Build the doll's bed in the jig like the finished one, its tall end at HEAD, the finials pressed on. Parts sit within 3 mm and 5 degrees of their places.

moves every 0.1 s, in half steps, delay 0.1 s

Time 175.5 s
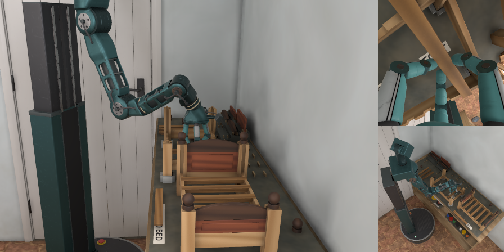C517 R509614556502599483416493446022t500484650i525514653m488507651e439583582

hold
hold
hold
R496510500494500502500
R490520500490500504500
R488524500490500504500
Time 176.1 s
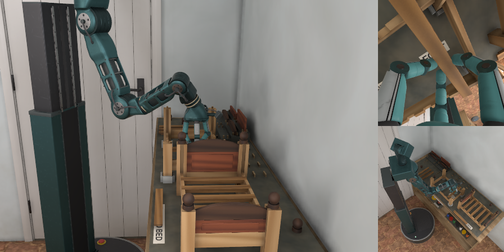C517 R509613556501598482416491446022t500484650i525514653m488507651e439583582

R490522500490500504500
R494518500
R498514500
R500512500
R500512500
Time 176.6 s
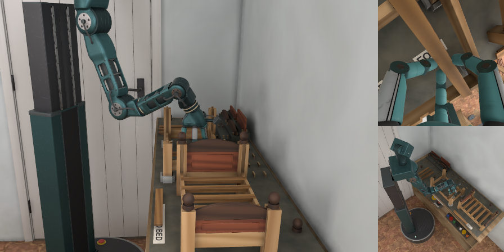C517 R507618556499597476416486447022t500484650i525514653m488507651e436584585

R500508500
hold
hold
Rt500499500i489494495m505497497
Rt500492502i495497498m496503501
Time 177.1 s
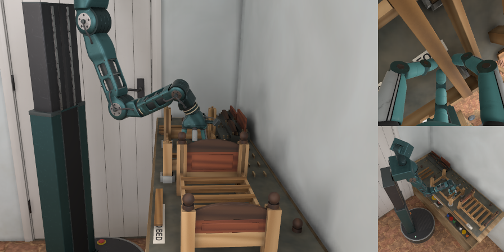C517 R507619555499597476416486447021t500485649i525515653m489506650e436584585

Rt500484503i502501499m485509502
Rt500484503i504502500m482510503
Ri505503500m484510501
Rm492504500
Ri501501500m498501500
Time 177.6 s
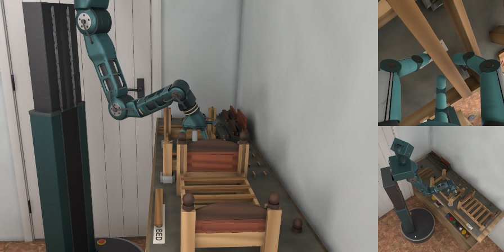C517 R507620555499597476416486447048t500468653i528516652m473516653e436584585

hold
R500488500
R500468500
R496442498496500490500
R484420492490502472500
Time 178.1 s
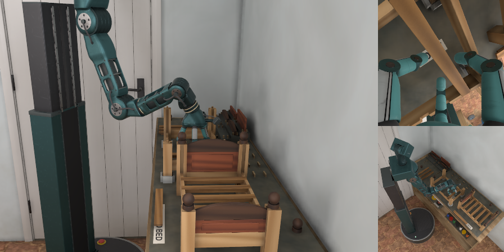C517 R507617555499597476416486447051t500467653i530517652m471517652e437584585

R464412481485504460500
R441412463481508456500
R427428443481514458500
R421450427485520464500
R423476411490524476500
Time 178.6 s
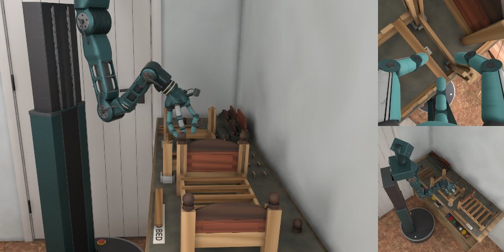C517 R496595547529588462412508453051t500466653i530517652m471517652e422588588

R430500401494526484500
R444522395498528492500
R458536391504526498500
R472546388510522502500
R484558390516518508500
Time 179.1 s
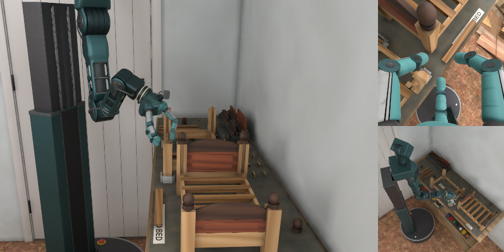C517 R479596520531582452406520474051t500466653i530517652m471517652e415589589

R494566398520514512500
R503570410524510516500
R507572426528508516500
R509570442530506516500
R509564458532504515500
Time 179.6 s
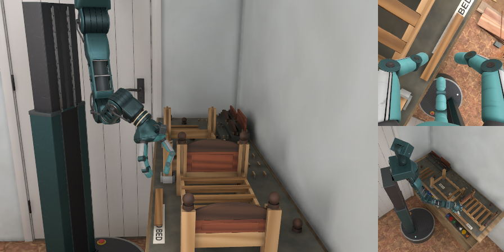C517 R477614495516593468401513489051t500466653i530517652m471517652e423583568

R508558472532502515500
R506550482530500516500
R504538490528500514500
R502522496520500510500
R500510500
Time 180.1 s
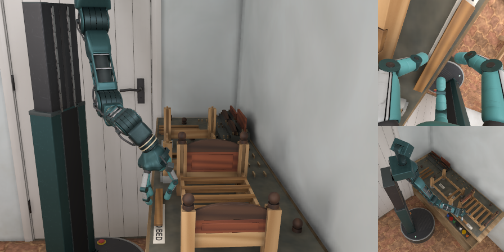C517 R478629488502600496400501493051t500466653i530517652m471517652e432571549

hold
hold
hold
R500512502t500506500i496498500m504498500
R500526504
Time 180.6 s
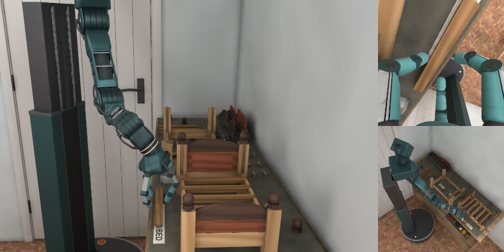C517 R478630488500600500400500493051t500466653i530517652m471517652e433569547

R500526504t500506500i496498500m504498500
R500518502t500506500i496498500m504498500
R500510500t500501500i496498500m504498500
Ri496498500m504498500
Ri496498500m505497500
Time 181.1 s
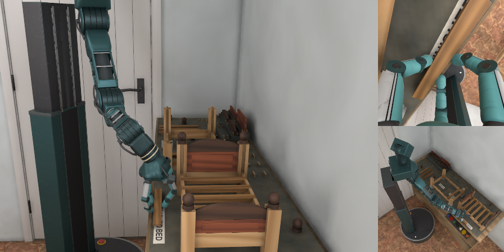C517 R478635489500600500400500493037t500475653i524514652m476514653e433569547

Ri496498500
Ri496498500m505497500
Ri496498500m505497500
Ri499500500m506497500
Rm506496499
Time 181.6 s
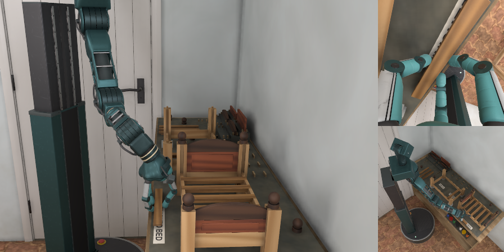C517 R478635489500600500400500493033t500473653i520511653m480512653e433569547

Rm507496499
Rm507496499
Rt500504499i497498499m505497498
Rt500508497i492496497m509495495
Rt500512496i489493495m511493494
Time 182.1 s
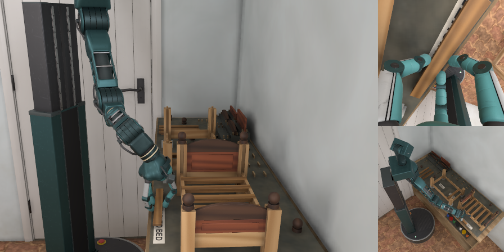C517 R478635489500600500400500493029t500472653i519511653m484509654e433569547

Rm510494494
R500498500i493496496
R500486498t500511496i495496497m508495496
R502470492496498498500i496497498m506495497
R506454476482494494500i497497499m506495497
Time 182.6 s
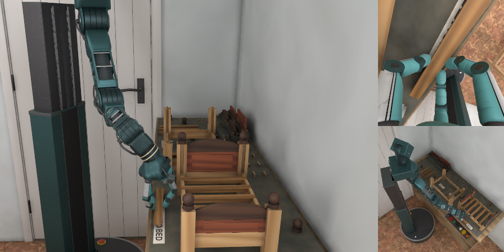C517 R478634488500600500400500493022t500472653i514508650m487507651e433569547

R505442464468490495500i497497499m506494497
R497434458456482497500i497496498m506494496
R491430460448474503500i497496498m505494496
R486430470444468509500i497495498m505493496
R484430478444464513500i498495498m505493497
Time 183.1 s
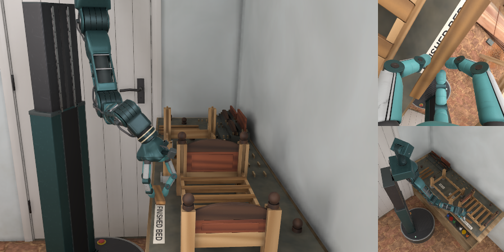C517 R478618478505595468402498479023t500472653i514508651m487507651e430574552

R482432490446462517500t500512495i498495498m504493497
R482432498446460523500i498495498m504493497
R486432508448458529500i499495498m504492497
R490434518451454533500i499495499m504492497
R496436528451452535500i499495499m504492497
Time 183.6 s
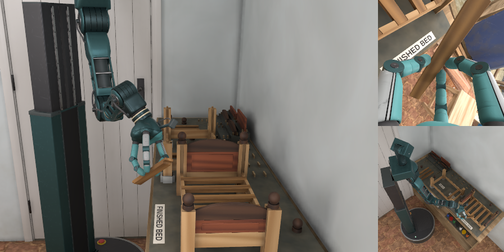C517 R474601475509572431416469456023t500472653i514508650m487508651e427580562

R505440536453450537500i499495499m503492497
R513442546455448539500i499494498m503492497
R521446552455446541500i499494498m503492497
R531450558457446539500i499494498m503492497
R539454561459444539500i500494499m503492497
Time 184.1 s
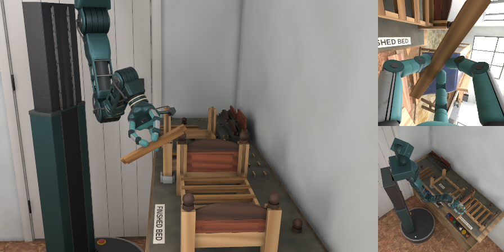C517 R476581486531539413464420451023t500472653i514508650m487508651e424584572

R547458567457444537500t500513495i500494499m503492497
R553462571457444537500i500494499m503492497
R557466575459444535500i500494499m503492497
R561472579459444535500i500494499m503492497
R563478583459442533500i500494499m503492497
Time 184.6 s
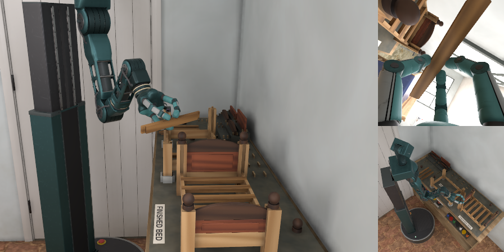C517 R490570505564523427515403483023t500472653i515508651m487508651e425586579

R563482585459442533500i500494499m503492497
R563490585459444535500i500494499m503492497
R561498587459444535500i500494499m503492497
R557506587461444535500i500494499m503492497
R553514585461444537500i500494499m503492497
